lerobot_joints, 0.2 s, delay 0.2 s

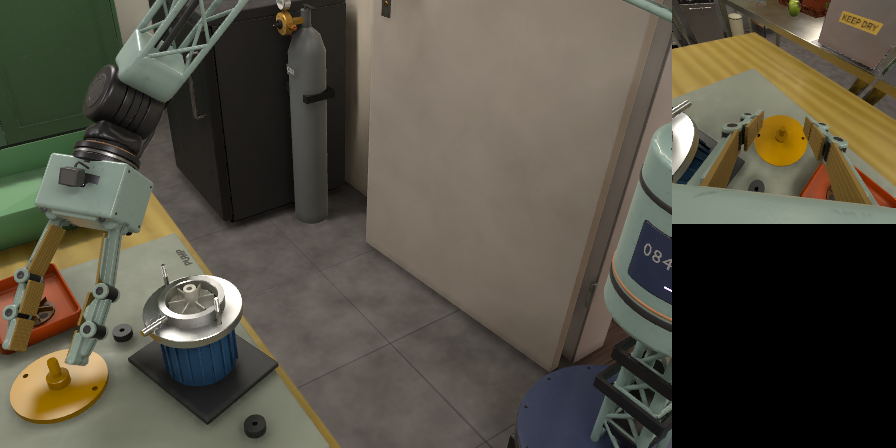R joints 30 62 76 71 50 56, 1043 -295 92, 57 51 -65, 67 -75 0, 80. Torso joints 162. Camera 1039 391 671, -44 -70 -57, -84 54 0
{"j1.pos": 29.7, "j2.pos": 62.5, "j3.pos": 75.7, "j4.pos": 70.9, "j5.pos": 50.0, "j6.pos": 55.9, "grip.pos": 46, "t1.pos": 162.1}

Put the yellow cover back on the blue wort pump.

{"j1.pos": 29.5, "j2.pos": 64.2, "j3.pos": 75.6, "j4.pos": 72.7, "j5.pos": 49.0, "j6.pos": 53.7, "grip.pos": 18, "t1.pos": 162.1}
